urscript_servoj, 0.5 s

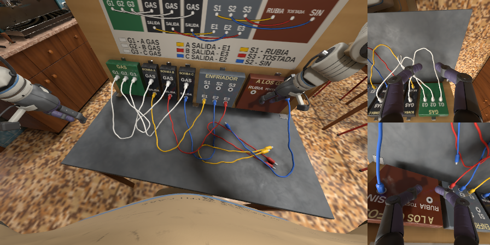R joints 119 54 -117 106 -65 -2 43, 473 -362 194, 39 5 -92, -14 99 -1, 27, tips 0 -22 146, 0 21 146. L joints 142 62 -124 130 -78 16 55, 340 362 241, 21 -4 -98, 17 99 0, 27, tips 0 22 146, 0 -22 146. Torso joints 528. Base. Head 0 54. Camera 92 0 568, 58 0 -81, 0 -100 0
servoj([2.0707, 0.9470, -2.0490, 1.8439, -1.1274, -0.0283, 0.7437]) # right
rq_move(200) # right
set_thumb([0.000, -0.022, 0.146]) # right
set_index([0.000, 0.021, 0.146]) # right
servoj([2.4799, 1.0743, -2.1583, 2.2618, -1.3611, 0.2714, 0.9587]) # left
rq_move(201) # left
set_thumb([0.000, 0.022, 0.146]) # left
set_index([0.000, -0.022, 0.146]) # left
set_torso([0.528])
set_base([0.000, 0.000, 0.0000])
set_head([-0.0013, 0.9435])

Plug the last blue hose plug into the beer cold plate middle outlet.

servoj([1.9151, 0.8311, -2.0443, 2.0257, -0.9319, -0.2229, 0.7483]) # right
servoj([2.4822, 1.0738, -2.1573, 2.2608, -1.3625, 0.2739, 0.9582]) # left
rq_move(200) # left
set_torso([0.527])
set_base([0.000, 0.000, -0.0002])
set_head([-0.0024, 0.9422])
